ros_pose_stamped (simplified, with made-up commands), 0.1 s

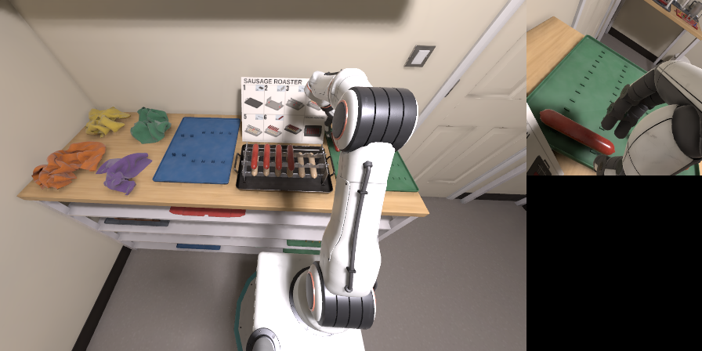R 711 -147 956, 10 -4 -99, 0 -100 4, 34, tips 21 39 177, 34 94 178, 9 94 178, -14 57 94, -31 56 84. Base. Head 3 53. Camera 16 160 1535, 60 3 -80, 5 -100 0
pose: {position: {x: 0.7114, y: -0.1472, z: 0.9557}, orientation: {x: 0.998, y: 0.002, z: 0.052, w: 0.021}}
gripper: {position: 0.0344}
thumb: {thumb_x: 0.0214, thumb_y: 0.0385, thumb_z: 0.1768}
index: {index_x: 0.0335, index_y: 0.0942, index_z: 0.1785}
middle: {middle_x: 0.0086, middle_y: 0.0942, middle_z: 0.1781}
ring: {ring_x: -0.0139, ring_y: 0.0572, ring_z: 0.0936}
little: {little_x: -0.0306, little_y: 0.0557, little_z: 0.0842}
base: {forward: 0.0000, left: 0.0000, turn_left: 0.000}
head: {pan: 0.052, tilt: 0.926}

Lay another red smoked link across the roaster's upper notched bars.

pose: {position: {x: 0.7299, y: -0.1732, z: 0.9334}, orientation: {x: 0.997, y: 0.002, z: 0.068, w: 0.032}}
gripper: {position: 0.0345}
thumb: {thumb_x: 0.0217, thumb_y: 0.0389, thumb_z: 0.1769}
middle: {middle_x: 0.0086, middle_y: 0.0943, middle_z: 0.1780}
ring: {ring_x: -0.0139, ring_y: 0.0573, ring_z: 0.0935}
little: {little_x: -0.0303, little_y: 0.0557, little_z: 0.0842}
base: {forward: 0.0000, left: 0.0001, turn_left: 0.000}
